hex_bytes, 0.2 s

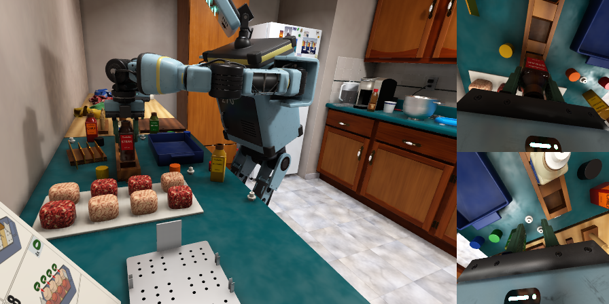R -407 255 1172, -2 100 0, -98 -2 -19, 34. L -312 247 789, 0 100 1, 92 0 40, 44. Base. Camera 378, 2 32 95, 100 -7 0

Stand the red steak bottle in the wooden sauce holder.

7917CB88B8087FDC95B088007FA81A800800800A65800800800
